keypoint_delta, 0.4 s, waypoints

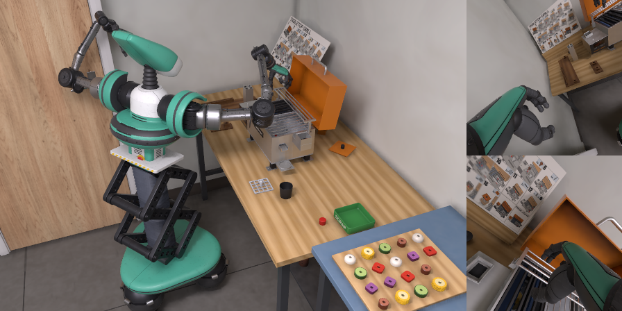R 185 985 1938, 0 100 -2, 95 1 32, 61, tips 15 9 125, 24 85 126, 6 85 126, -10 40 66, -22 39 60. L -549 863 2123, 0 100 0, -81 0 -58, 35, tips 15 -22 124, 24 -72 126, 6 -72 125, -10 -41 66, -22 -39 60. Base. Camera 1265, -2 58 81, 100 4 0

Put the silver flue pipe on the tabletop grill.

R423500624496501500505501502t500500500i500500500m500500500r500500500l500500500 L500500500496499497504499502t500501500i500500500m500500500r500500499l500500500 B500500500
